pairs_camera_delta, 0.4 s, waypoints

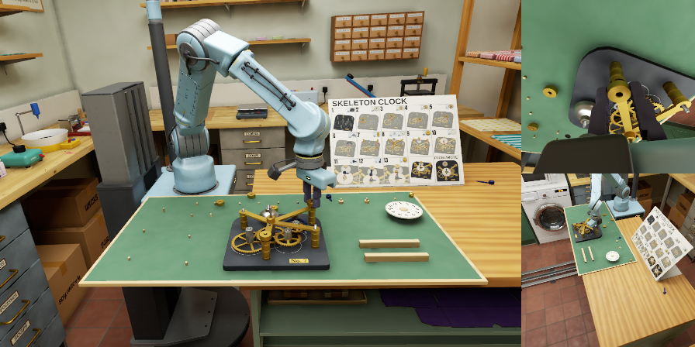R 122 62 862, 5 93 37, 50 30 -81, 24. Base. Camera 482, -5 -92 -38

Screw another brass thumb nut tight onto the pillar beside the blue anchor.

position x=+11 y=+1 z=+3 rotation rx=+2.4 ry=+47.0 rz=+19.2 grip=-8 | base forward=+0 left=+0 turn_left=+0.0
